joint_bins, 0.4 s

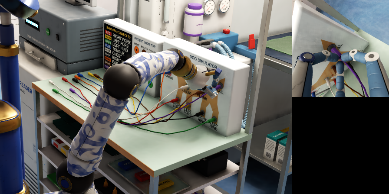R joints -116 -21 -94 101 -62 35 -128, 646 41 184, 81 0 -58, -58 -1 -81, 7, tips 0 -13 133, 11 4 133, -9 5 130. Torso joints 369. Base. Camera -537 -1068 842, 57 72 -40, 80 -60 5

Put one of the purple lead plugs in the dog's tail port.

130 129 128 130 127 125 131 5 128 130 127 125 127 126 128 127 128 128 128 128 128
